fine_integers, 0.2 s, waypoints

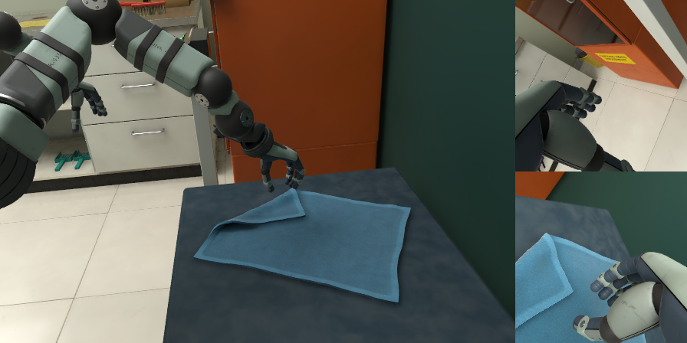R 462 -513 111, 0 0 -100, 74 -67 0, 31, tips 13 17 105, 18 60 105, 3 61 105, -10 61 102. L 465 -59 227, 0 0 -100, -100 0 0, 81, tips 13 10 103, 18 -89 104, 3 -89 105, -11 -90 102. Camera -308 -758 581, 82 31 -48, 32 -94 -7
46180,-51346,11120,-28675,-12768,-2,3094,1288,1714,10452,1760,6021,10545,340,6115,10514,-1043,6076,10229,46477,-5859,22714,-22209,22212,41,8060,1260,1029,10332,1776,-8900,10427,337,-8949,10526,-1057,-9013,10209

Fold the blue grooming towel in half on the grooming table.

48951,-52896,8896,-29524,-10747,-112,2180,1288,1814,10452,1760,5921,10545,340,6015,10514,-1045,5977,10230,46463,-5850,22707,-22211,22215,26,8060,1260,1029,10332,1776,-8900,10427,337,-8949,10526,-1057,-9013,10209
